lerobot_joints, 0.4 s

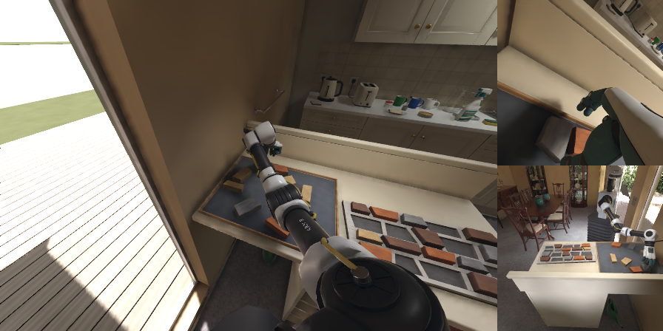R joints 52 29 53 -10 -82 49, 572 -589 964, 0 0 -100, 36 -93 0, 73, tips 15 3 124, 24 91 125, 6 91 126, -10 41 66, -21 39 59. Torso joints 348. Base. Head -38 36. Camera 79 -59 1463, 62 -49 -61, -61 -79 2
{"j1.pos": 52.3, "j2.pos": 29.1, "j3.pos": 53.0, "j4.pos": -9.6, "j5.pos": -81.8, "j6.pos": 49.4, "grip.pos": 76, "thumb_x.pos": 14.8, "thumb_y.pos": 3.0, "thumb_z.pos": 124.5, "index_x.pos": 23.5, "index_y.pos": 91.2, "index_z.pos": 125.4, "middle_x.pos": 6.1, "middle_y.pos": 90.7, "middle_z.pos": 125.8, "ring_x.pos": -9.9, "ring_y.pos": 40.6, "ring_z.pos": 65.7, "little_x.pos": -21.0, "little_y.pos": 39.3, "little_z.pos": 59.3, "t1.pos": 348.4, "forward.pos": 0.0, "left.pos": 0.0, "turn_left.pos": 0.0, "pan.pos": -37.8, "tilt.pos": 35.9}

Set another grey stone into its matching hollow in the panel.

{"j1.pos": 53.2, "j2.pos": 28.1, "j3.pos": 50.5, "j4.pos": -10.8, "j5.pos": -80.1, "j6.pos": 50.0, "grip.pos": 76, "thumb_x.pos": 14.9, "thumb_y.pos": 2.7, "thumb_z.pos": 124.5, "index_x.pos": 23.6, "index_y.pos": 91.2, "index_z.pos": 125.0, "middle_x.pos": 6.1, "middle_y.pos": 90.9, "middle_z.pos": 125.8, "ring_x.pos": -10.0, "ring_y.pos": 40.5, "ring_z.pos": 65.8, "little_x.pos": -21.2, "little_y.pos": 39.4, "little_z.pos": 58.4, "t1.pos": 348.4, "forward.pos": 0.0, "left.pos": 0.0, "turn_left.pos": 0.0, "pan.pos": -37.7, "tilt.pos": 35.9}
